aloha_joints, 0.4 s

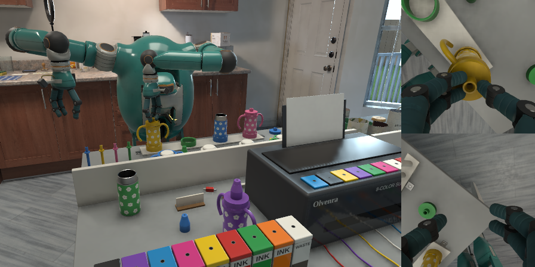R joints 75 100 -57 117 -76 88 -6, 376 -386 218, 0 0 -100, -73 -68 0, 53, tips 0 -36 146, 12 35 147, -12 34 146. L joints 99 21 -71 110 -93 92 68, 302 -82 152, 2 -1 -100, 77 -64 2, 12, tips 0 19 145, 12 -9 146, -12 -10 146. Torso joints 470. Base. Camera 1417 -265 491, -88 31 -35, 33 94 0
[1.725, 0.367, -1.240, 1.913, -1.615, 1.609, 1.194, 0.10, 0.000, 0.019, 0.145, 0.012, -0.009, 0.146, -0.012, -0.010, 0.146, 1.315, 1.752, -0.991, 2.037, -1.320, 1.539, -0.109, 0.42, 0.000, -0.036, 0.146, 0.012, 0.035, 0.147, -0.012, 0.034, 0.146, 0.470, 0.000, 0.000, 0.000]

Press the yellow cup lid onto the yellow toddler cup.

[1.743, 0.437, -1.190, 1.968, -1.558, 1.641, 1.190, 0.25, 0.000, 0.027, 0.145, 0.012, -0.023, 0.146, -0.012, -0.022, 0.146, 1.373, 1.508, -1.000, 1.867, -1.414, 1.616, 0.028, 0.17, 0.000, -0.019, 0.144, 0.012, 0.020, 0.147, -0.012, 0.020, 0.146, 0.470, 0.000, 0.000, 0.000]
